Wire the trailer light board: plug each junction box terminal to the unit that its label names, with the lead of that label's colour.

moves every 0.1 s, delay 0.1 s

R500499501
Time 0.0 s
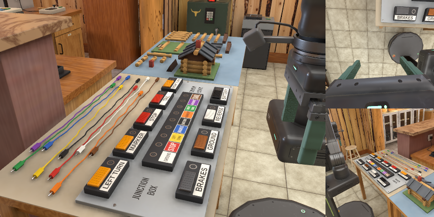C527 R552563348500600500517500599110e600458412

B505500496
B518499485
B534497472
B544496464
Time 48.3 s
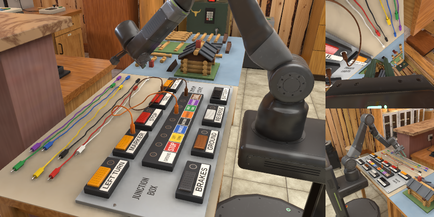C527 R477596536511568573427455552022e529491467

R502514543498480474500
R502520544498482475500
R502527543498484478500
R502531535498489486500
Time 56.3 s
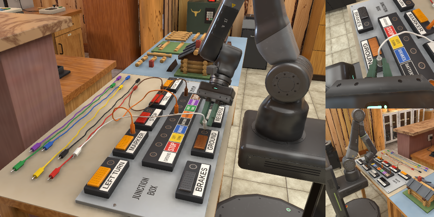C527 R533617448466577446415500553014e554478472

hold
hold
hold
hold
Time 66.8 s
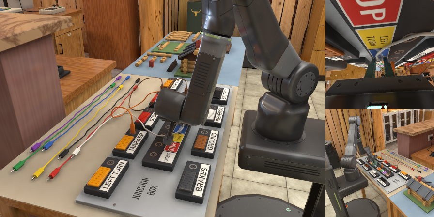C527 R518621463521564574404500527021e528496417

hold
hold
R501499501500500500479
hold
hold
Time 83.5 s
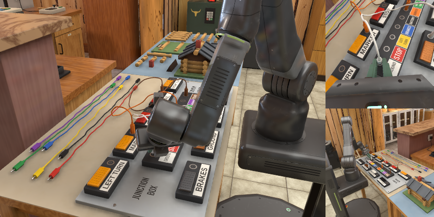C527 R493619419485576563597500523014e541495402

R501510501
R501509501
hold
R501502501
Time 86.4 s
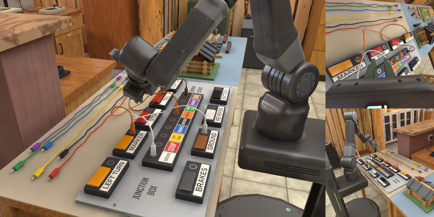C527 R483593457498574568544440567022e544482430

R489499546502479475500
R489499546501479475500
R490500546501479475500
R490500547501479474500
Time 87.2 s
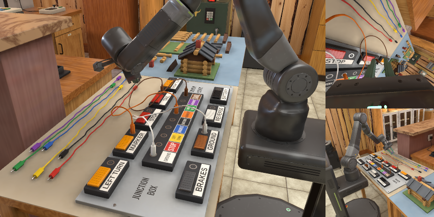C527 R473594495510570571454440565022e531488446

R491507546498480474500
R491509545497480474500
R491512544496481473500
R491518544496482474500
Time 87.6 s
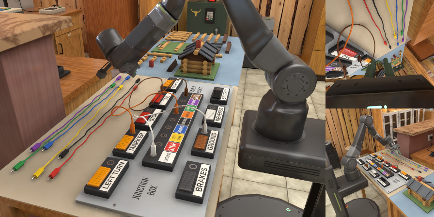C527 R467599518517567572415473545022e520496458

R492524545497483477500
R494529541497487483500
R497532532498493491500
R499530521500497496500
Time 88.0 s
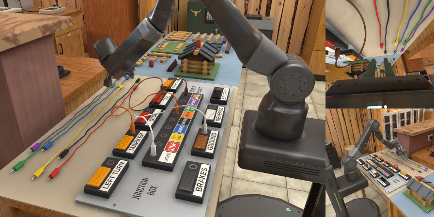C527 R464609534521565573405498530022e513505467

R500525511
R501517505
R501507502500499501500
hold
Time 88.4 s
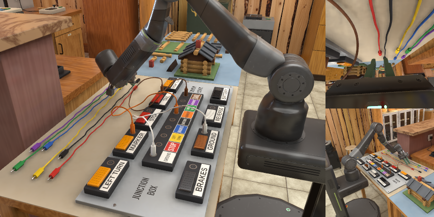C527 R464619539522564574404500528022e507513472

hold
hold
R504503509
R507507518500501500500
R509511524
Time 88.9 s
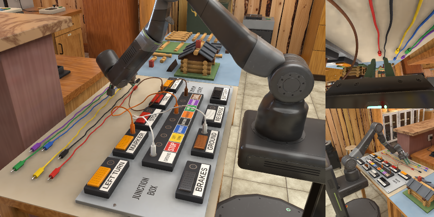C527 R465620541521564574404500528022e507515475

R508513524
R507515520
R506514514
R504512508
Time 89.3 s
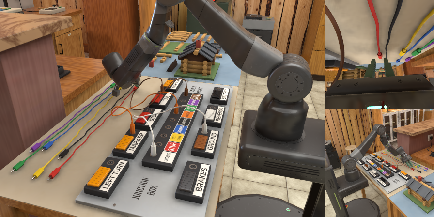C527 R468626551521565573404500528022e507519482

R502509504
R501504501500500500500
hold
R501501500500500500479
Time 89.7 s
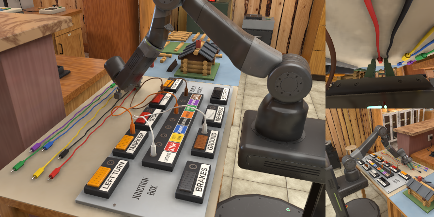C527 R468629553522564573404500528022e506521483

hold
hold
hold
hold
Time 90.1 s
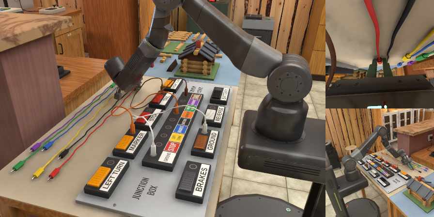C527 R468629553522564573404500528014e506521483

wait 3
R500491498
R500481496
R500471492498500502500
R501464489495501505500
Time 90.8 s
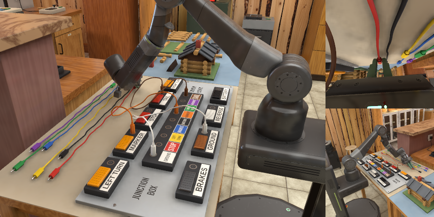C527 R468624552521565573404500528014e509515481

R502458486490502510500
R504455483486502515500
R506456479484503517500
R508460475482504516500
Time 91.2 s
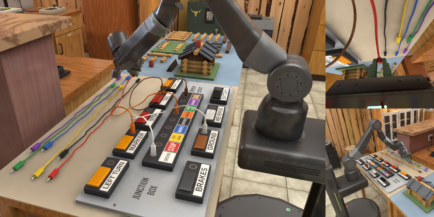C527 R469609546513576563405490531014e519501477

R509466471481504516500
R510471468481504516500
R511477465481505515500
R511482462480505514500
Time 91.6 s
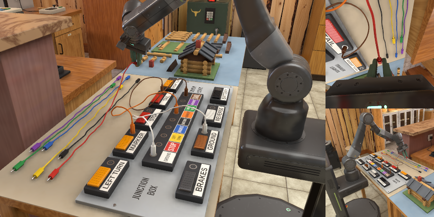C527 R473594534495592540412477541014e538486471

R511487461479505513500
R512491461478505512500
R512495461478505511500
R512497461478504511500
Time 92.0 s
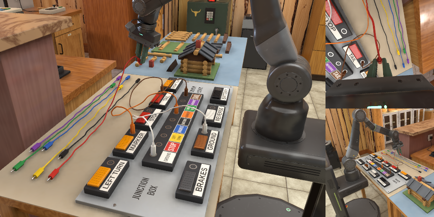C527 R478588518477597511420475555014e552478467

R512501462477504510500
R511506463477504509500
R511513465476504508500
R510520467476504507500
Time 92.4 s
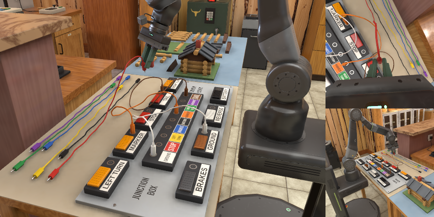C527 R483588499461589478428485568014e560475468

R509531472479503506500
R508540476484502504500
R506541483491501502500
R503536490
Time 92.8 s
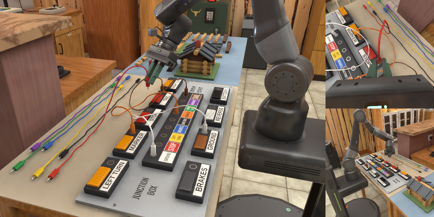C527 R486603488453577457432499573014e551481477

R502529495
R502522498
R501515499
R501510499
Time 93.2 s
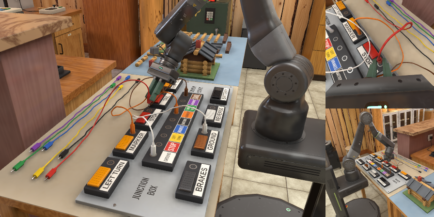C527 R487614486453577456432500573014e544485482

R501508499
R501507500
hold
hold
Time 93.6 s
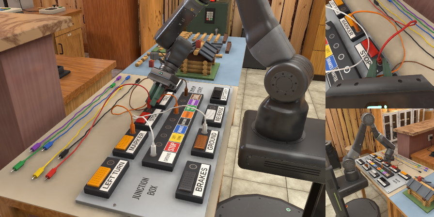C527 R487618486453577456432500573014e542487484

hold
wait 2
R501504499
R501509499
R501511499
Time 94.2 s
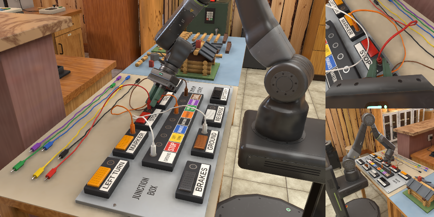C527 R487619486453576456432500573014e541488484

R501511499
hold
hold
R501502499
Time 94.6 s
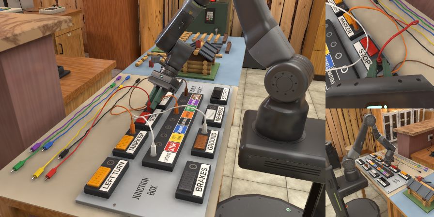C527 R487620486452576456432500573014e540489486

R501499499
R501498499
hold
hold
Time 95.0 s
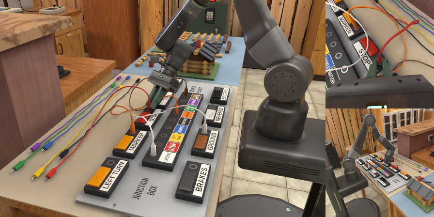C527 R487620486453577456432500573014e540489485

R501498499499500500510
R501498499499500500508
hold
hold
R503495502
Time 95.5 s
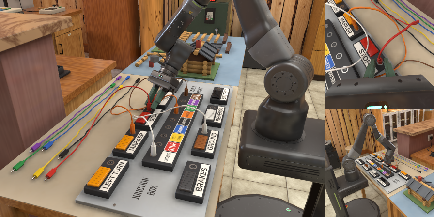C527 R487620486453576456432500573023e540488485

R506488505
R508478507
R509469507
R504462502499501499500
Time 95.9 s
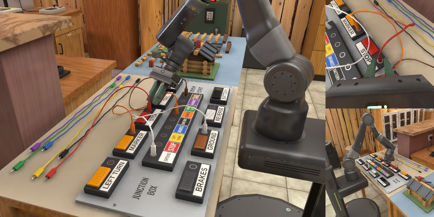C527 R489613489453576456432500573022e548483482

R496457493496504497500
R486462484492509492500
R477475477487516487500
R473487473483520485500
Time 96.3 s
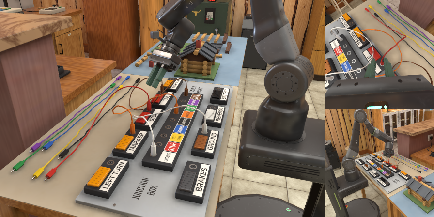C527 R486597485455577454440513579022e555478472

R473492473482521484500
R475494474483520483500
R475495474483520482500
R475497474483521482500
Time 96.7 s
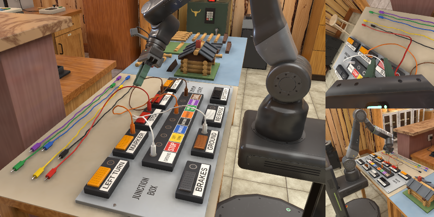C527 R474593473460575448474545585022e549479468

R475498474484521482500
R476498474484520481500
R476498475485520481500
R475499475485520480500
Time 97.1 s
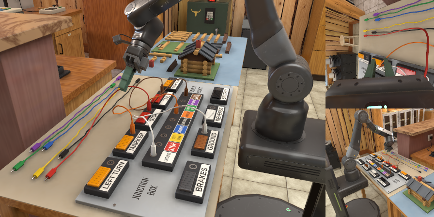C527 R463593461464573442515566574022e542482465

R475500474485520480500
R476501474486519479500
R476501474487519479500
R476503474487519479500
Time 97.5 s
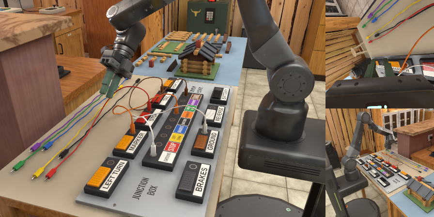C527 R452593450470571437555567549022e533487462

R476504475487519478500
R476506475487519478500
R477508475488519478500
R478510475489519477500
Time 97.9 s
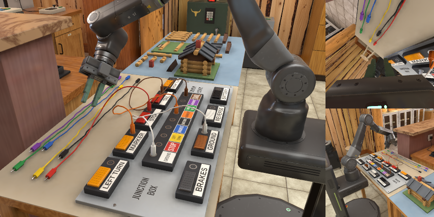C527 R442596439475569432585549518022e523494459

R479512476489518476500
R479517476489518477500
R479524475490517478500
R482528476492513482500
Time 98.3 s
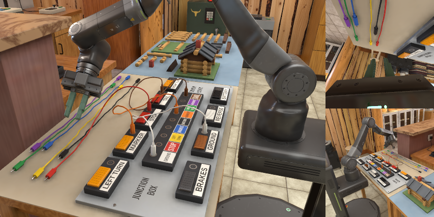C527 R432603428480566427598516487022e512504455

R486531481495508489500
R491529487498504495500
R496524492
R499515496
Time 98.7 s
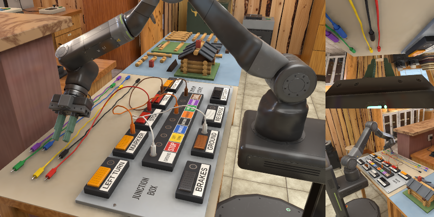C527 R426616420482564426597499477022e504514452

R500507499
hold
hold
hold
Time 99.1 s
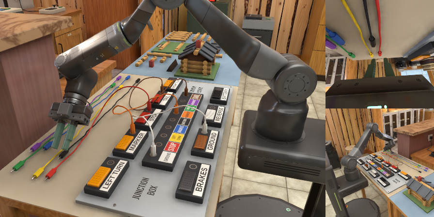C527 R426619419482564426597500477022e503515452

hold
R499502491
R497506481500501501500
R495511475
R494513476500502500500
R495514479
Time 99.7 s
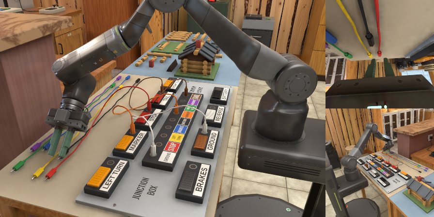C527 R424622412481564426597501476022e502517448

R497514485
R499511492
R500508497
R501504499
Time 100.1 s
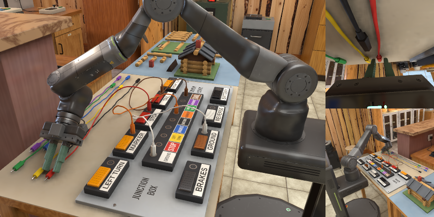C527 R422629405480564426597500475022e499522444

hold
hold
R501499500500500500479
hold
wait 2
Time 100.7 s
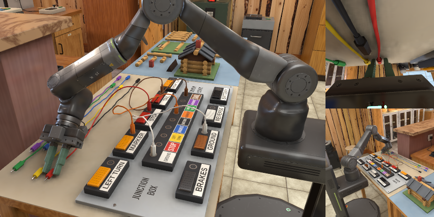C527 R423629405480564426597500474022e499523444

hold
hold
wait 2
R502490502
R503479504
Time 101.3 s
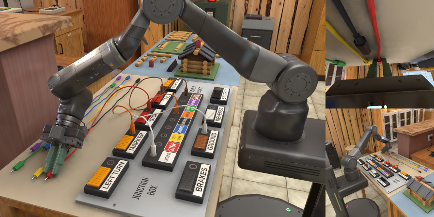C527 R423629405480564426597500474014e499523444

R506467507503500500500
R510461508508499500500
R516454508515499500500
R523451509522499499500
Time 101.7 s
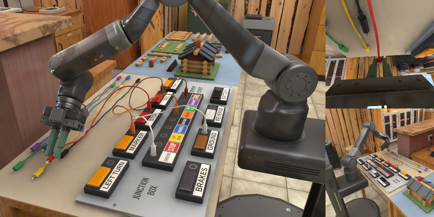C527 R427612408481573434597503475014e509508443

R530453509525499498500
R535458510526498498500
R540466512527498497500
R544473513527498497500
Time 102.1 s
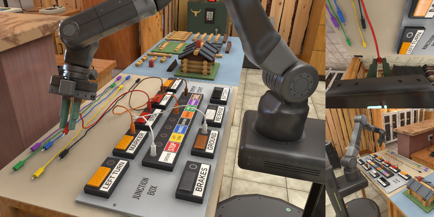C527 R441594413484592465598509480014e530490436

R547480514527498497500
R548485515527498496500
R548490515527497495500
R548494515527497494500
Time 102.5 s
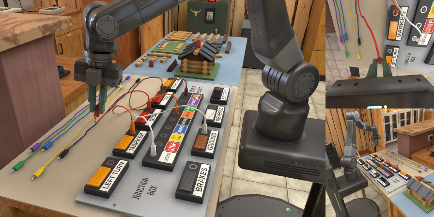C527 R461587419489599503599511488014e545481431

R549499515527498494500
R548503515527498494500
R546509515526498493500
R544517514525498493500
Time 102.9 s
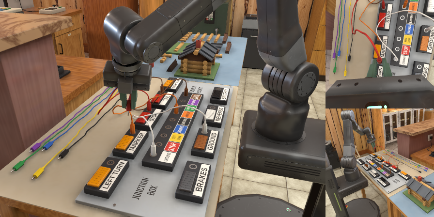C527 R481589426496591542600507495014e552479426

R539529512522499493500
R532538510518499494500
R522541508510500497500
R513539506503500499500
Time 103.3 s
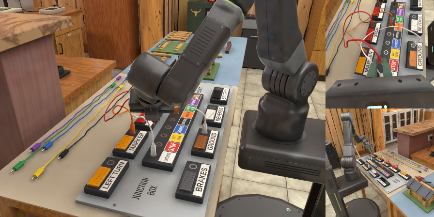C527 R494601430501577564600500497014e547484417

R507531503
R503524501
R502516501
R501510501
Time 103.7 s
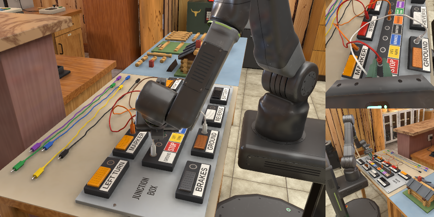C527 R496615431502577564600500497014e539491410

R500507500
R500507500
hold
hold
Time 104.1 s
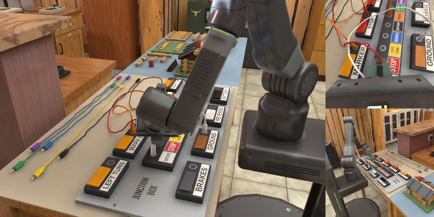C527 R496618431502577564600500497014e538493409

hold
R501505500
R501509500
R501511501
R501511501
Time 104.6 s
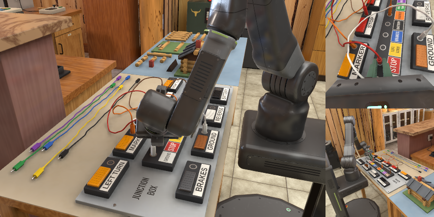C527 R496619431501576565600501497014e537494408

R501510501
hold
R501502501
R501499501
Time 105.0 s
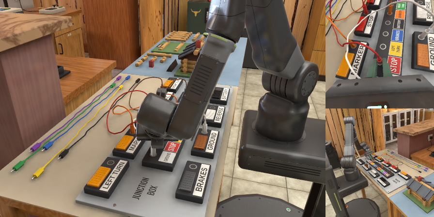C527 R496620431501576565600501497014e536495407

R501498500
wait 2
R501498500500500500510
R501498500500500500508
hold
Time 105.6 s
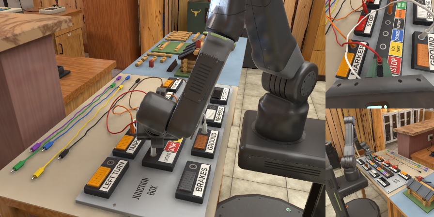C527 R496620431502577564600500497014e536495408

hold
hold
hold
R501495498
R500487493
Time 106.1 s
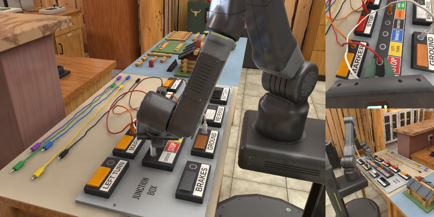C527 R496620431502577564600500497021e537494408

R500477490
R500468489
R496461493498500501500
R487456498493501502500
